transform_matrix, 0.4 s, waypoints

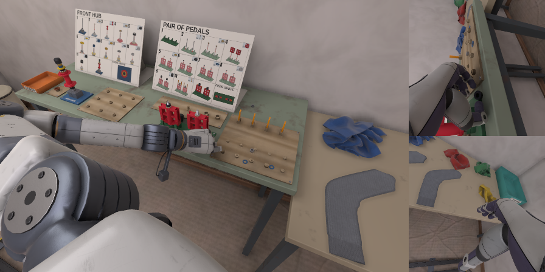R 425 -440 254, 0 0 -100, 100 0 0, 96, tips 15 -12 123, 21 106 124, 4 106 125, -13 107 122, -28 104 102. L 422 394 0, 55 32 -77, -62 77 -13, 16, tips 17 -26 106, 17 -69 108, 6 -44 74, -10 -40 66, -22 -39 60. Base. Head 47 46. Camera 104 59 535, 47 51 -72, 74 -68 0
right matrix: 0.000 1.000 0.000 0.425 1.000 0.000 0.000 -0.440 0.000 0.000 -1.000 0.254; gripper: 0.096; thumb: 0.015 -0.012 0.123; index: 0.021 0.106 0.124; middle: 0.004 0.106 0.125; ring: -0.013 0.107 0.122; little: -0.028 0.104 0.102
left matrix: -0.555 -0.621 0.553 0.422 -0.548 0.774 0.318 0.394 -0.626 -0.126 -0.770 0.000; gripper: 0.016; thumb: 0.017 -0.026 0.106; index: 0.017 -0.069 0.108; middle: 0.006 -0.044 0.074; ring: -0.010 -0.040 0.066; little: -0.022 -0.039 0.060
base: 0.000 0.000 0.000
head: 0.828 0.800

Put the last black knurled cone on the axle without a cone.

left matrix: -0.555 -0.621 0.553 0.422 -0.548 0.774 0.318 0.394 -0.626 -0.126 -0.770 0.001; gripper: 0.007; thumb: 0.018 -0.031 0.106; index: 0.018 -0.060 0.108; ring: -0.010 -0.041 0.066; little: -0.022 -0.040 0.059
